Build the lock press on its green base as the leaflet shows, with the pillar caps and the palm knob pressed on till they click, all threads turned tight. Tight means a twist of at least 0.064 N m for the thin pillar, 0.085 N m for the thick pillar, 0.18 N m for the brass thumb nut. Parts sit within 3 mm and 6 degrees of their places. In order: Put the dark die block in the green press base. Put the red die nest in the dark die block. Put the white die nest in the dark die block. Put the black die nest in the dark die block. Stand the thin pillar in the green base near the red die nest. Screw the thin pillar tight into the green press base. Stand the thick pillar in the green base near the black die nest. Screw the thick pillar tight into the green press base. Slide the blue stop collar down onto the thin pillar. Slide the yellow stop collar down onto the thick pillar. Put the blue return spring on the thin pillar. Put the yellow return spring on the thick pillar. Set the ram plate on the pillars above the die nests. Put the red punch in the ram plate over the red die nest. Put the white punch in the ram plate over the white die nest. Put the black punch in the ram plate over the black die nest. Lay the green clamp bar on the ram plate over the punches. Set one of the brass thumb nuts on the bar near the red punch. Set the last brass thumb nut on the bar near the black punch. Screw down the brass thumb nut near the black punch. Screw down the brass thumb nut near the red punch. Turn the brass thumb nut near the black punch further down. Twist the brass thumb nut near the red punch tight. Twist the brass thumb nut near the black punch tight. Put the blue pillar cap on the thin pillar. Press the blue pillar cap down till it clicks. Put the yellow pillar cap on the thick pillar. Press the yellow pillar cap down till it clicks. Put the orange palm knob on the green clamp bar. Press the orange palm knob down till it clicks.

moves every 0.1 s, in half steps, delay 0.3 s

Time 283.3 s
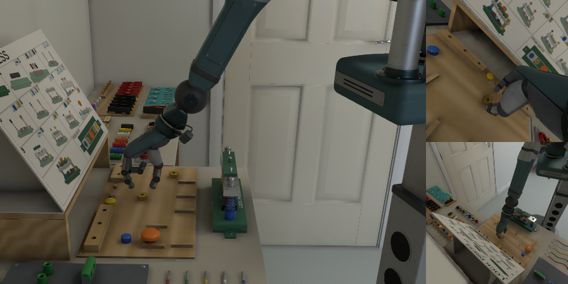C522 R458629502501600500400501499020t515522624i515571625m507544574e535503506

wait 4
R500512500
R499526502
R499532502
R500530500
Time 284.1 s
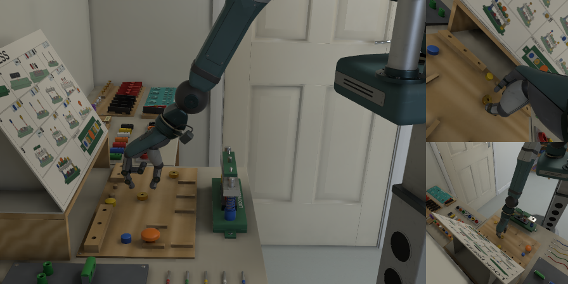C522 R458629502500600500400500499020t515522624i515571625m507544574e536503506

R500518500
hold
R502500501
hold
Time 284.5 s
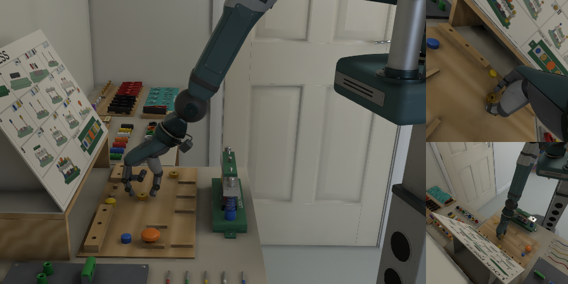C522 R458635502500600500400500499020t515522624i515571625m507544574e534508507

hold
hold
Rt500505500i500495500
hold
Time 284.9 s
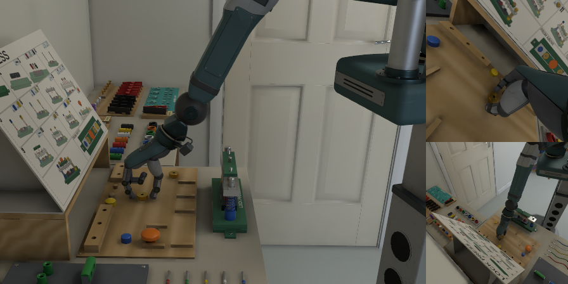C522 R458636502500600500400500499020t515522624i515571625m507544574e534509507

Ri500495500
Rt500504500i500495500
Rt500504500i500494500
Rt500501500i500498500
Rt500505498i501494498m500500499
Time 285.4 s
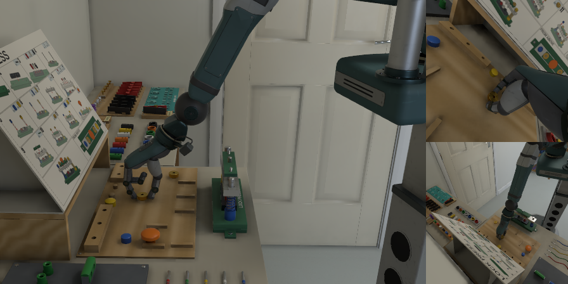C522 R458636502500600500400500499013t515527624i515567626m507544574e534509507

Rt500510497i501490496m500500497
Rt501513496i502487496
Rm500500497
R500486500t501513497m500500497
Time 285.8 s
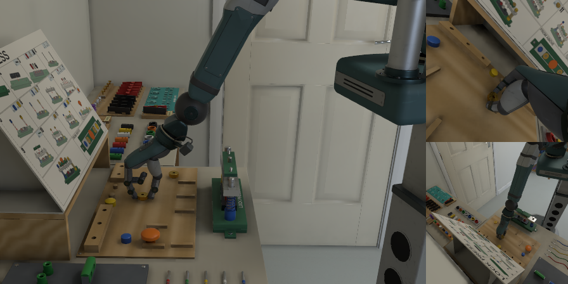C522 R458636502500600500400500499012t516527625i515565626m507544574e534509507

R502462501m500500497
R505436497m500500497
R512414495
R523404492500498500500m500500497
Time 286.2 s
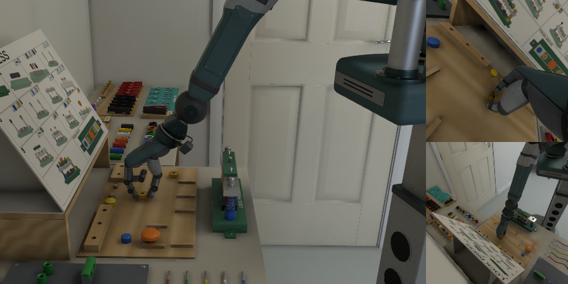C522 R458634502500600500400500499010t516529624i516564625m507544570e534508507

R534406489
R551416482500496500500m500500497
R567430476500494500500
R581450472501494498500m500501497
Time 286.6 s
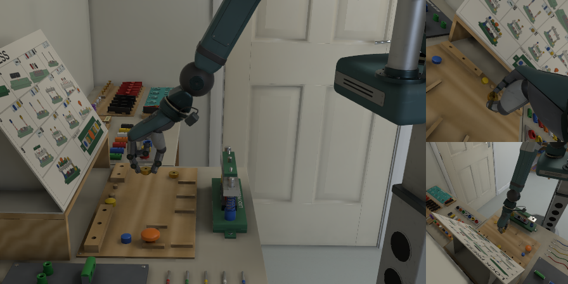C522 R462616501500600500400500498010t516529624i516564625m507544567e539493506

R591470468501494498500
R593486467501492498500
R594496465501492498500
R594500465500492500500
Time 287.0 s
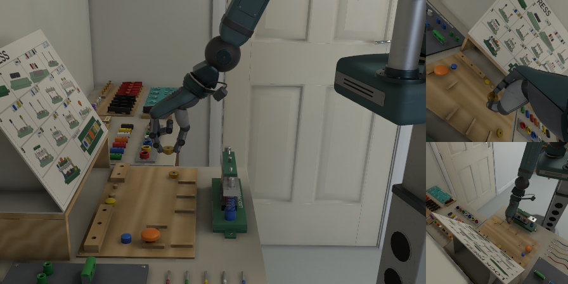C522 R476603496499600500400499494011t516529624i516564625m507545563e549477504

R593502467500490500500
R584506470501490498500
R568512474501492498500
R545510482
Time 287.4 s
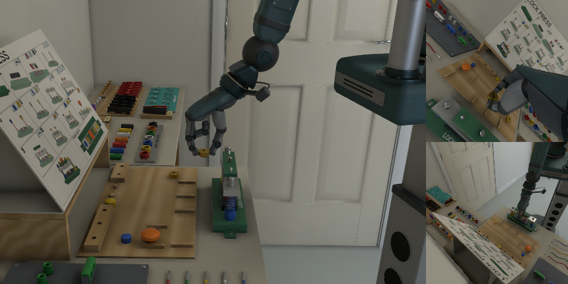C522 R496602489499600500401499488011t516529624i516564625m507545563e556469501

hold
R505500497500500500500
hold
hold
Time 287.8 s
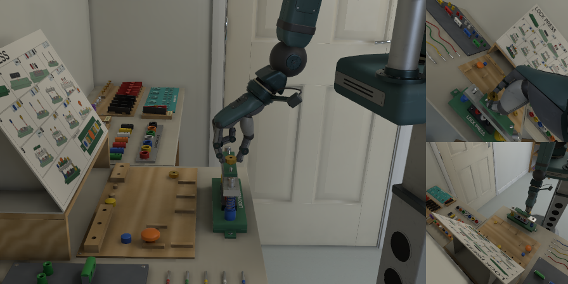C522 R509604485500600500401500483011t516529624i516564625m507545563e559466498

R498500499501500498500
hold
R500500500500500500500
hold
hold
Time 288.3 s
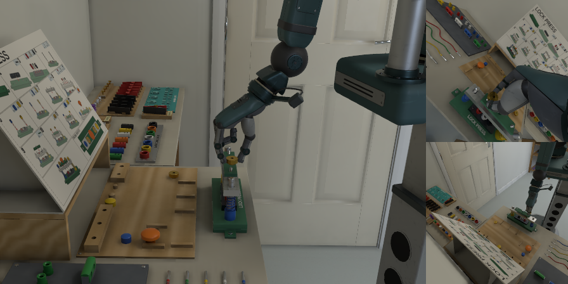C522 R509604485500600500402500483011t516529624i516564625m507545563e559466497

hold
R500506500
R502514501
R500518500
R500516500
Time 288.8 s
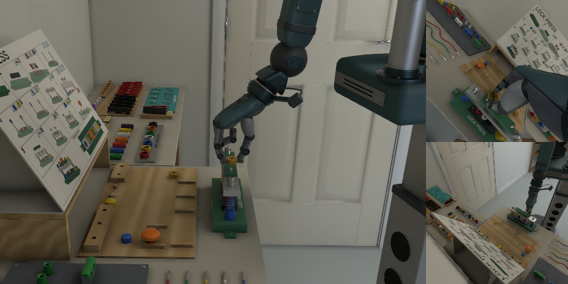C522 R509604485500600500402500483011t516529624i516564625m507545563e559466497

hold
hold
hold
hold
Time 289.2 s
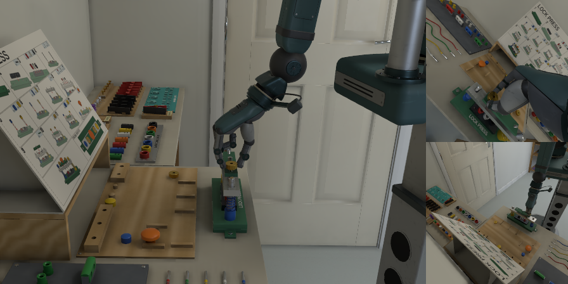C522 R509607485500600500402500483011t516529624i516564625m507545563e556469497

Rt500506498i501493498
Rt500499500i500499500
Rt500498500i500502500
Rt500496500i500504500
Rt500494500i500506500m500499503
Rt500495500i500506500m500499507
Ri500503500m500498507
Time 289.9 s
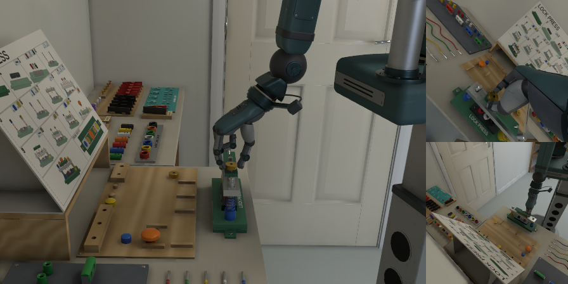C522 R509608485500600500402500483013t516527624i515567626m507545563e556469497

R500500500m499499507
Ri500499500m499500505
hold
R496490505500502500500
